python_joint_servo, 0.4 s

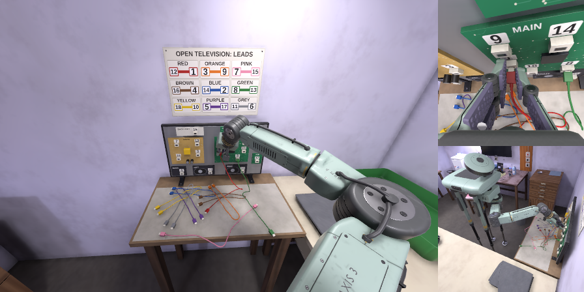R joints 63 108 -80 99 90 -57 49, 874 -50 219, 67 17 -72, -1 -97 -23, 13. Torso joints 606. Base. Head -3 27. Camera 247 -5 566, 89 -5 -45, -5 -100 0
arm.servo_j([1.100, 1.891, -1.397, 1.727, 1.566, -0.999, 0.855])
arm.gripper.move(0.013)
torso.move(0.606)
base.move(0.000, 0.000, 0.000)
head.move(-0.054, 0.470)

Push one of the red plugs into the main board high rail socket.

arm.servo_j([1.097, 1.891, -1.402, 1.730, 1.548, -0.988, 0.869])
arm.gripper.move(0.000)
